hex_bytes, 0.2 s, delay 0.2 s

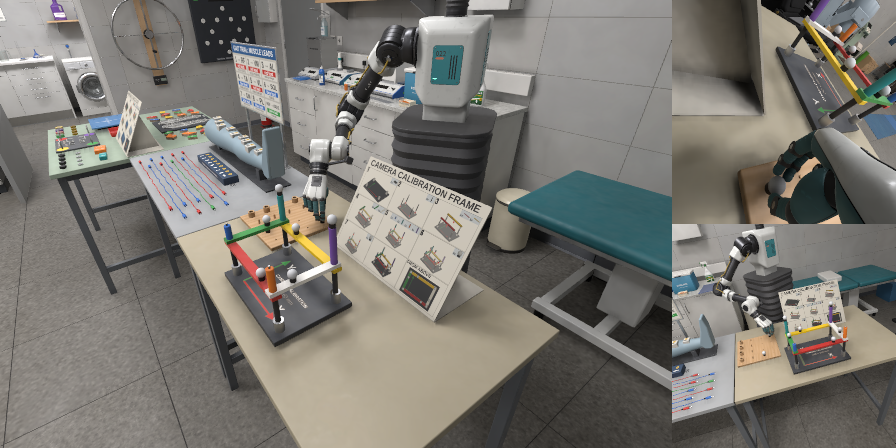R -72 621 1097, 0 100 1, -17 1 -99, 20, tips 15 29 125, 23 63 126, 7 64 125, -10 40 66, -21 39 59. Base. Camera 1466, -2 52 86, 100 4 0

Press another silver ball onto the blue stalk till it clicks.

804804804800800800FBF8178A67C27F57AD7DC7F37B67DA8008007D87FC7FF7E6800800800
